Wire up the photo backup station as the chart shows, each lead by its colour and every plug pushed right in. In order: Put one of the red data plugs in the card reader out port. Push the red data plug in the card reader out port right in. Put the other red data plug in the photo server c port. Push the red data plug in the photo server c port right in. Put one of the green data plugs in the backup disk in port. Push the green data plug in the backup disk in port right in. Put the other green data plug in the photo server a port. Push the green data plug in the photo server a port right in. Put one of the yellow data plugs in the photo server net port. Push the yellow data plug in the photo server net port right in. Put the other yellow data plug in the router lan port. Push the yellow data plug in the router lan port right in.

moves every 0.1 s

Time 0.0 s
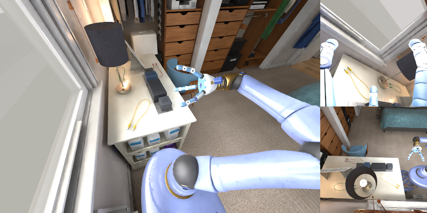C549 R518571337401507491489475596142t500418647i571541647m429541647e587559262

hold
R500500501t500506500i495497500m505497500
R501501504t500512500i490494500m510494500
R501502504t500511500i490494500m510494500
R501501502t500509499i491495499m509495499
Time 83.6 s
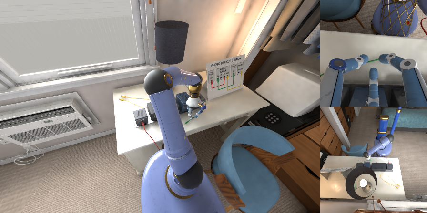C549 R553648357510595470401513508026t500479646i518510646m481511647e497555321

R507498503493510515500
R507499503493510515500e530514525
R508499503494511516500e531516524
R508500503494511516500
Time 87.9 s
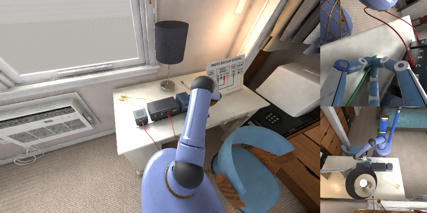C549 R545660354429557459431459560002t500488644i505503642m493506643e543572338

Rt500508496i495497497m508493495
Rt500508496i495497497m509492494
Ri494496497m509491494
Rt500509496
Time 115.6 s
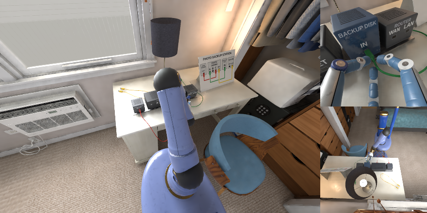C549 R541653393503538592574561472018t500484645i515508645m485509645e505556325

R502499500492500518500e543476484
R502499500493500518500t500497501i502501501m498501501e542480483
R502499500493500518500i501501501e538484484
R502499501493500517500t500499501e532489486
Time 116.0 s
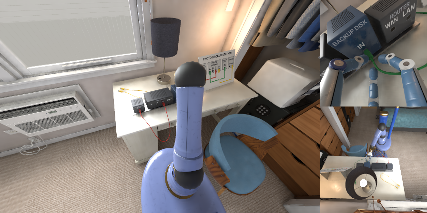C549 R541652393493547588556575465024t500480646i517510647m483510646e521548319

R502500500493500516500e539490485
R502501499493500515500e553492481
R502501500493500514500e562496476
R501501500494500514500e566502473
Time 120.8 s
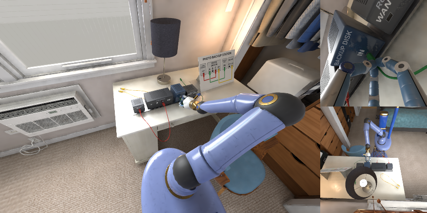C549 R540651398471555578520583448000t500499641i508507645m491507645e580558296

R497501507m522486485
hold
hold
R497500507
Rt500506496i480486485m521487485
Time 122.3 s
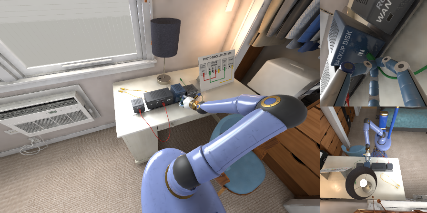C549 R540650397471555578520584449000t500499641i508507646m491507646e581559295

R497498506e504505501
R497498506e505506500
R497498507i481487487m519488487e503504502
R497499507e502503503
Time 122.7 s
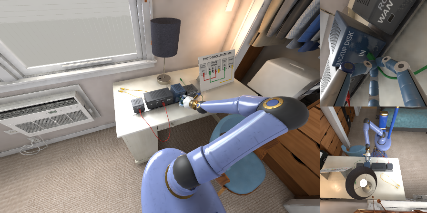C549 R540650398471555578520583449000t500499641i508507646m491506646e583560294

R497499507e502504504
R497499507i481487487e502503504
R497499507501500501500t500504497i482487487e501503504
Rm518488487e500502504
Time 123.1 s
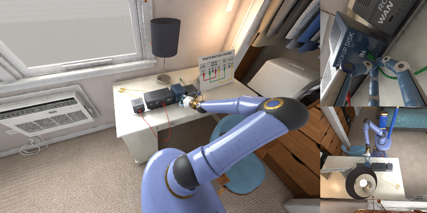C549 R540650398471555578520583448000t500500641i508507646m491507646e583560294

Rt500504498
Ri481487487m519488487
R497500506t500506497i480486486m520487486
R498500502t500505497
R499500498501499500500i481487486m519487486
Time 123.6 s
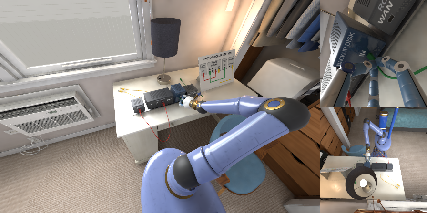C549 R540649397471555578519584449000t500499641i509506646m491506646e583560293

R500500498t500500499i487491491m513491491
R500500498t500490503i499499497m501499497
Rt500483505i507504501m493505501
Rt500483505i509506501m491507502
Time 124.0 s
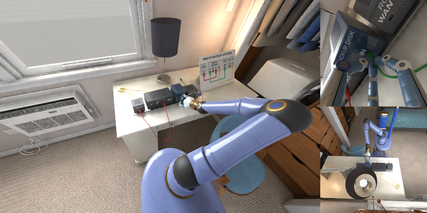C549 R540649397470554578520584449011t500486645i512506645m489506645e584561292

Ri509507502m491507503
R500500500t500496501i504503501m496503501
R500499499t500498500i502502500m498501500
R502491496
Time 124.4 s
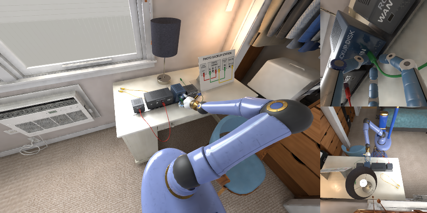C549 R540649396470554578520584449025t500479647i518510647m482510647e585561292

R504481491
R507470488500502500500
R511464489500504500500
R515462499499506500500
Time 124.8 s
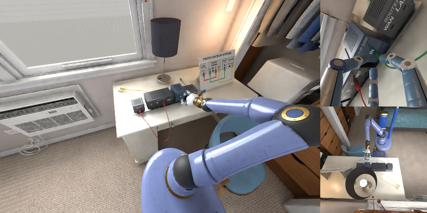C549 R544636392474555579518584448027t500479647i519511646m482510646e581554281

R518465512499508500500
R517476527499510500500i500499500
R515487537499510500500
R513495545499510500500
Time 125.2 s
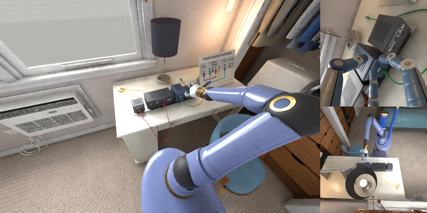C549 R551628402483556581511583445027t500479647i519510646m482510646e573548284

R513498547499510499500
R513499547499509498500
R512499543499509499500
R510499534500508499500
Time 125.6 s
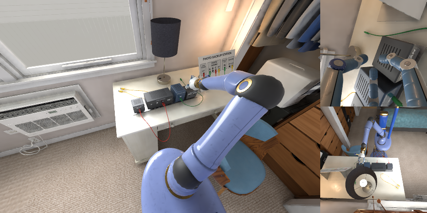C549 R556627423494559581503581442026t500479647i519510646m482510646e563548301

R507499525500506499500
R504500514500504499500
hold
hold
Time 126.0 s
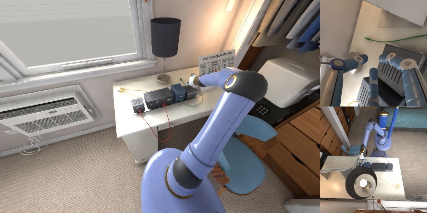C549 R558627429498559581501581441026t500479647i519510646m482510646e558549308

hold
hold
hold
B503500500
B511500500
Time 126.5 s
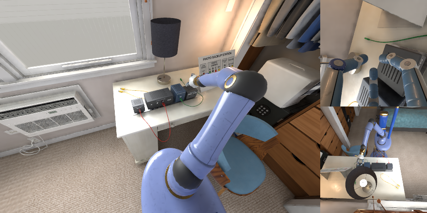C549 R558627429498558581501581442026t500479647i519510646m482510646e558549308

B522501499
B529501499
B531501499
B528501499
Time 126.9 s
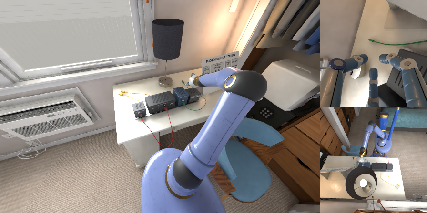C549 R558628428498559581501581441026t500479647i519510646m482510646e558549306

R500499500 B519501499
hold
hold
hold
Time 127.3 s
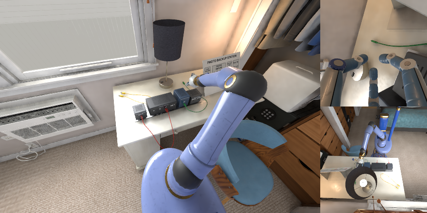C549 R558627429498558581501581442026t500479647i519510646m482510646e558549308

hold
R499502509
R499505519
R498513528
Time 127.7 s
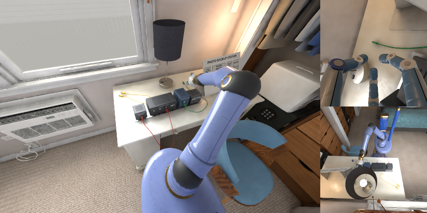C549 R558628432498559581501581441026t500479647i519510646m482510646e557550311

R497519533
R497525536
R497528535
R498531532500500499500
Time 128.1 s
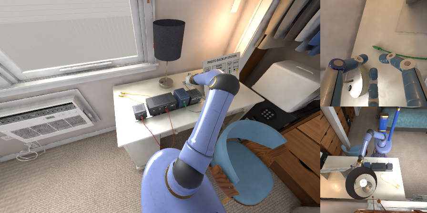C549 R556640449498559581501581441026t500479647i519510646m482510646e556561325

R498530527
R499525520
R499519513
R500511507
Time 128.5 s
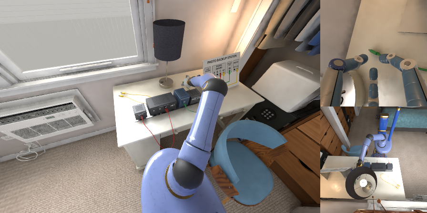C549 R555650456498559580501581441026t500479647i519510646m482510646e555572334

hold
hold
hold
hold
R499503507
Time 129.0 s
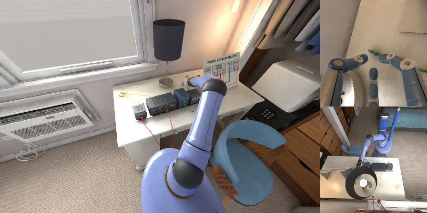C549 R556650457498559581501581441026t500479647i519510646m482510646e555573335

R498507516
R496512522
R496512523
R497512518
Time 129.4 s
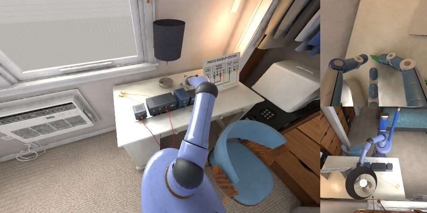C549 R554655466498559580501580441026t500479647i519510646m482510646e551582341

R499512511501500500500
R500510505
R500508503
hold
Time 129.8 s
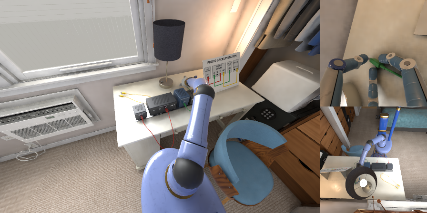C549 R554659468498559581501581441025t500479647i518509646m482508646e551587344

Ri500501501
Ri500503501m499503501
Rm499504501
R500503500t500503500i498502501m501502501
R502503498t500504498i495499498m504500499
R504502496t500509496i488495495m511496496
R503502497499500499500t500513494i482492491m517493491
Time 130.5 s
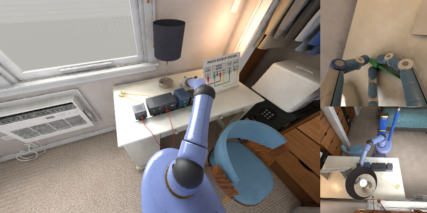C549 R555659467498559581501581441015t500483645i513506644m486506644e552587343

R501500499t500514494i483491490m518492490
Ri485493491m516493491
hold
hold
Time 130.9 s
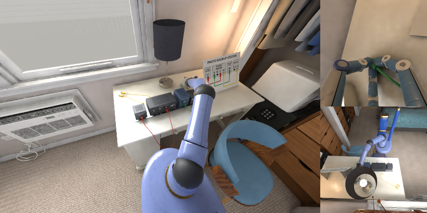C549 R555659467499559581502581441006t500489643i509504643m489504643e551587343

Rt500510495i484493490m518493489
Rm518492488
Rt500508496i487494493m514494492
Rt500502499i496498498m505498498
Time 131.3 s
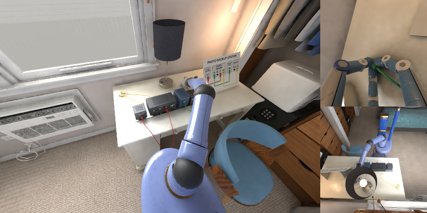C549 R555659467499559581502581441005t500490643i509504643m489504643e551587343

R500501500500499500500t500499500i501500500m499500500
R500501500500494501500t500499500
R500501500500489501500
R501500500500487500500
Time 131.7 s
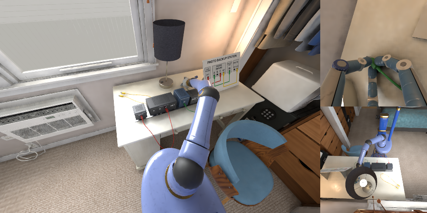C549 R555659467490559580507581441009t500487643i511504643m487504644e557590342

R501500500500485500500
R501500500500485501500
R502500500500487501500m502500499
R501500500500492501500t500501499m502501499
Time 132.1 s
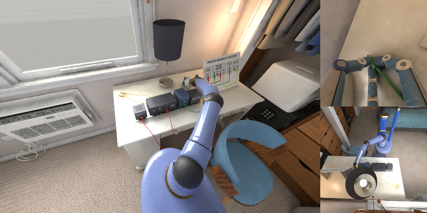C549 R555659467475559577518581444009t500487643i511504643m488504644e565598341

hold
Ri499501499
hold
Ri498500499
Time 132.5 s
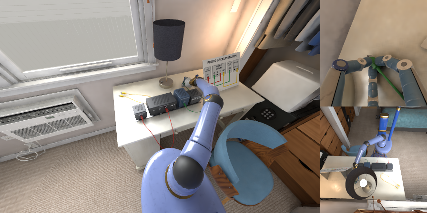C549 R555659467474559577518581444009t500488643i511505643m488505643e565600341

Rt500501500m502500500
hold
R500500498
R500501497t500496502i502503502m500503501
Rt500502500i495499499m507498497
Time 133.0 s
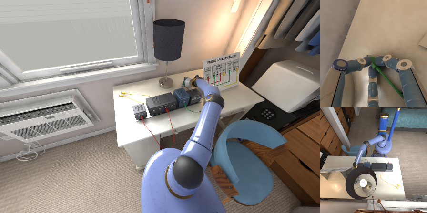C549 R555659466474559577518581444011t500486644i511506644m488505644e566599340

Rt500509496i487494493m514494492
Rt500512494i484492490m516492490
Rt500509495i488493492m513494492
Rt500510495i486493491m515493491
hold
Rm514494491
hold
R500499500
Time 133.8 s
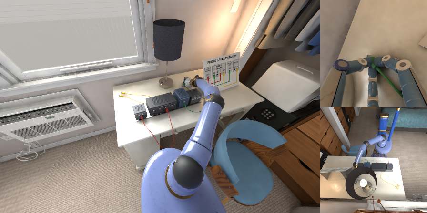C549 R555659466474559577518581444006t500489643i510504643m490504643e566599340

R500491499500501500500
R500481498500502500500
R499478492500506500500i486492491
R497481486500511500500t500508495
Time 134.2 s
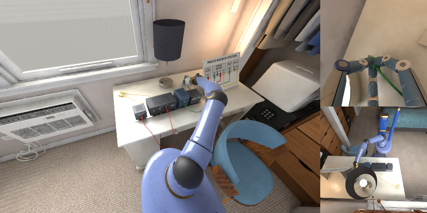C549 R555653464479559578515581443005t500490643i510504643m490504643e566592338

R497483481500515500500m514494492
R497484478500516499500
R500483475500515499500
R501481471499514500500i486493491
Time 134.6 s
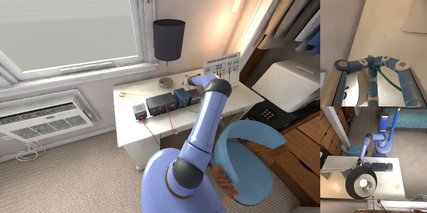C549 R554646454496558581502581442005t500490642i510503643m490504643e558572333

R503481468499511500500
R504479465499509500500
R506478461499507500500
R506478460499505500500
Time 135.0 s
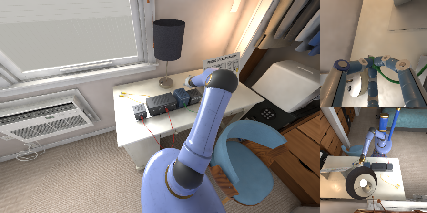C549 R557637439506558581495581442005t500490642i510503643m490504643e550556322

R507479461499505500500
R506480463499505500500e495476468
R505483470499504500500t500507496i485494491e496481472
R504488477499502500500e495487480
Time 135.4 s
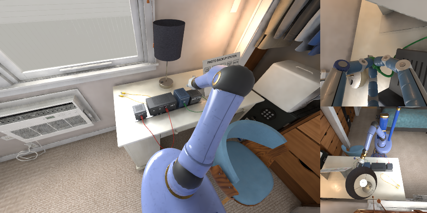C549 R560630425511558580491581442005t500490642i510504643m490504643e548545309

R501494489
R500498496
hold
hold
B499500500
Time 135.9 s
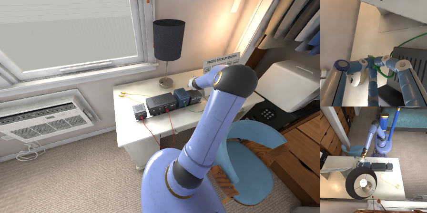C549 R560628422512559580491581442005t500490642i510504643m490504643e547543306

B491501500
B477504500
Ri485494490 B462506500
B452508500
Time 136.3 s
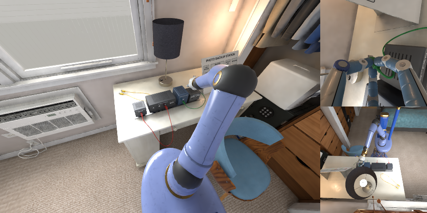C549 R560628422512559580491581442005t500490642i510504643m490504643e547543306

B448508500
B448508500
B456507500
B468505500
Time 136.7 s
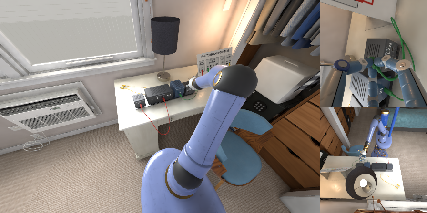C549 R560628422512559580491581442005t500490642i509504643m490504643e547543307

B484502500
hold
hold
hold
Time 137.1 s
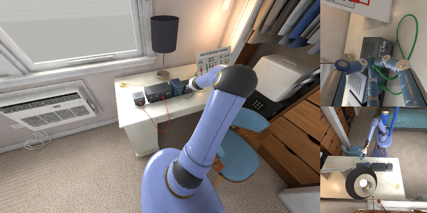C549 R560628422512559580491581442005t500490642i509504643m490504643e547543306

hold
hold
R499503488500504500500
R497506475500508500500
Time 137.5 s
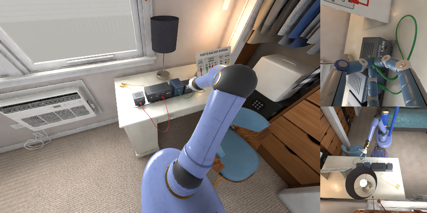C549 R560629420513559580490581442005t500490642i509504643m490504643e546543305

R495508463500512500500
R495510455500515500500
R492511452500516500500
R487511455500515500500
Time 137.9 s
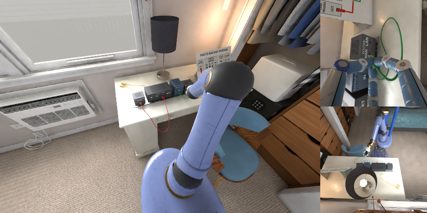C549 R558632405526559577480581445005t500490642i509504643m490504643e536538298

R477510463499512500500
R467508470499508500500
R458505476499505500500i485494490
R453504481499504500500
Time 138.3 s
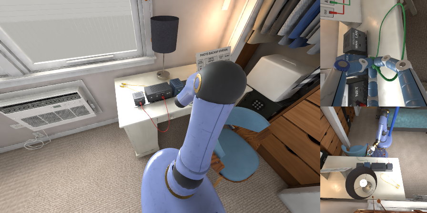C549 R546636389537558572472581449005t500490642i509504643m490504643e528535294

R450504482499503500500
R451504483499502499500
R456503486499501497500
R462502491499499494500
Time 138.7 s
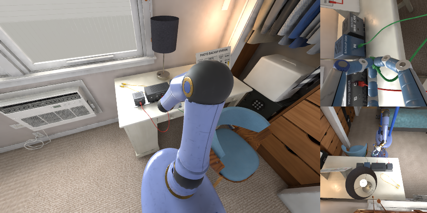C549 R526637381541558570472581449005t500490642i509504642m490504644e522535294

R471501496499496489500
R479500500499493486500
R483500502498491484500
R485500503498491484500i485495490
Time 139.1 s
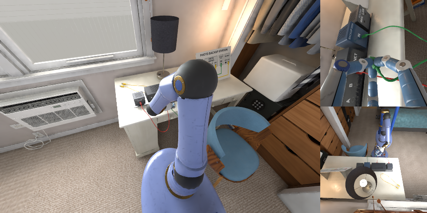C549 R516637380545551573493584446005t500490642i509504642m490504644e518538300

R485500504499491483500
R486501504499491483500
R486502503499491483500
R486503503499491483500
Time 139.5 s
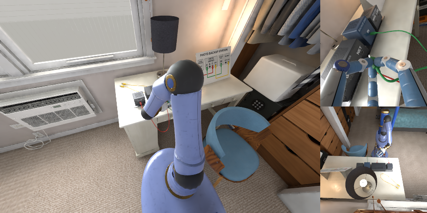C549 R511637382546542578517582445005t500490642i509504642m490504644e513541307

R486503503499491483500m515495491
R486504503498491483500t501506497
R486504503498491483500
R486504504499491484500
